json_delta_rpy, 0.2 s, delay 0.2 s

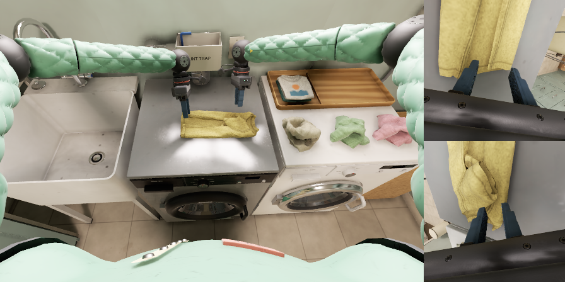R 773 -118 70, -49 1 -87, 85 24 -48, 25. L 715 111 65, -53 -9 -85, -85 3 53, 50. Base. Head 0 56. Camera 139 1 722, 55 0 -84, 0 -100 0

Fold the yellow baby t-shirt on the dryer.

{"right": {"position": {"x": -5.7, "y": -15.3, "z": 5.4}, "rotation": {"roll": 3.8, "pitch": -5.1, "yaw": 5.3}, "grip": 0.25}, "left": {"position": {"x": -4.0, "y": -7.6, "z": 5.7}, "rotation": {"roll": -2.5, "pitch": -4.1, "yaw": 0.9}, "grip": 0.61}}
